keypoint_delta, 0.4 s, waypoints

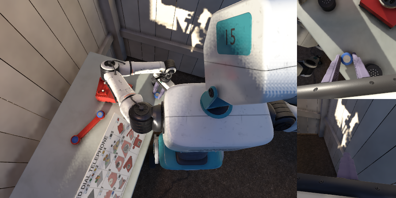R 657 942 637, -46 49 74, 74 -25 62, 0. L 42 1032 428, -22 96 -19, -65 0 76, 37. Base. Camera 1058, -1 93 36, 100 1 0

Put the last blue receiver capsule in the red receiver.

R500500500497501497503499503 L473423494523499474474499531 B500500500
